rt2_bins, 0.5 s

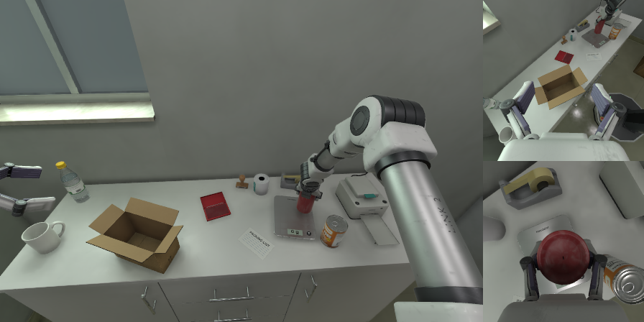R 649 -453 125, 34 -32 -88, -68 -73 0, 65. L 549 278 456, 46 -68 -58, -87 -48 -12, 96. Camera 140 -22 764, 76 -22 -61, -27 -96 0

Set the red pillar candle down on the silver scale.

0 126 57 111 129 128 104 117 128 127 128 128 128 128 0
